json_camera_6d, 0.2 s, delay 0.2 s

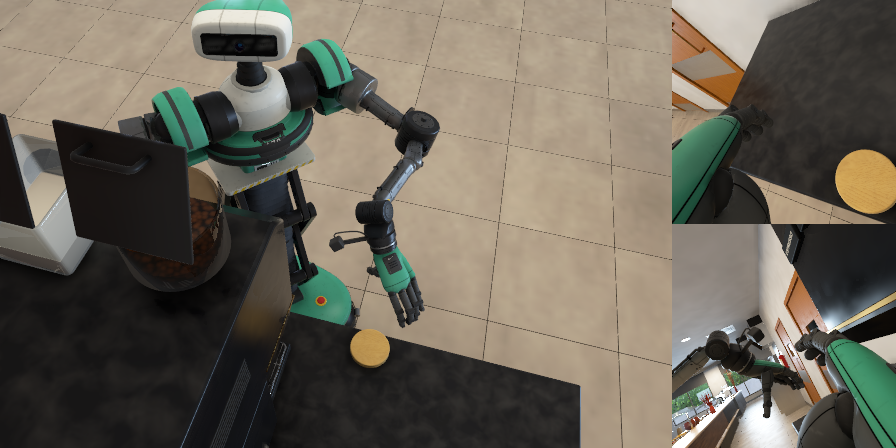R -177 47 1261, 94 -21 27, 33 34 -88, 96, tips 15 -31 112, 21 124 112, 4 124 113, -13 125 110, -29 121 89. L 116 169 1248, 0 58 81, -47 -72 51, 96, tips 15 30 112, 21 -124 112, 4 -125 113, -12 -125 110, -29 -121 88. Camera 1314, 1 -59 -81
{"right": {"position": [-0.177, 0.047, 1.261], "rotation": [-0.091, -0.918, -0.386, 0.329, 0.338, -0.881], "gripper": 0.096, "thumb": [0.015, -0.031, 0.112], "index": [0.021, 0.124, 0.112], "middle": [0.004, 0.124, 0.113], "ring": [-0.013, 0.125, 0.110], "little": [-0.029, 0.121, 0.089]}, "left": {"position": [0.116, 0.169, 1.248], "rotation": [-0.885, 0.377, -0.275, -0.466, -0.719, 0.515], "gripper": 0.096, "thumb": [0.015, 0.030, 0.112], "index": [0.021, -0.124, 0.112], "middle": [0.004, -0.125, 0.113], "ring": [-0.012, -0.125, 0.110], "little": [-0.029, -0.121, 0.088]}}

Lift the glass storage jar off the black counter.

{"right": {"position": [-0.246, 0.104, 1.283], "rotation": [0.066, -0.842, -0.535, 0.205, 0.536, -0.819], "gripper": 0.096, "thumb": [0.015, -0.031, 0.112], "index": [0.021, 0.124, 0.112], "middle": [0.004, 0.124, 0.113], "ring": [-0.013, 0.126, 0.109], "little": [-0.029, 0.121, 0.088]}, "left": {"position": [0.097, 0.215, 1.281], "rotation": [-0.889, 0.369, -0.270, -0.457, -0.723, 0.518], "gripper": 0.096, "thumb": [0.015, 0.028, 0.113], "index": [0.021, -0.121, 0.113], "middle": [0.004, -0.123, 0.113], "ring": [-0.012, -0.123, 0.112], "little": [-0.028, -0.118, 0.091]}}
